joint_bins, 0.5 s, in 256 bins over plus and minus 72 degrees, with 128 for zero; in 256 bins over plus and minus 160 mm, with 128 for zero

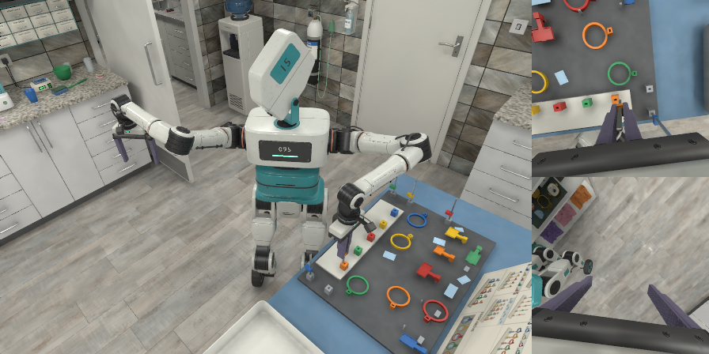R joints 117 16 67 98 62 100 59, 170 -603 234, 0 0 -100, 0 -100 0, 128. L joints 123 43 -118 98 -68 82 -78, 472 231 122, 1 1 -100, 81 -59 0, 13. Torso joints 327. Base. Camera 1230 126 1079, -75 -14 -64, -15 99 -5

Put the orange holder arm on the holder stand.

128 128 128 128 128 128 128 255 129 132 127 133 127 128 129 0 128 128 128 128
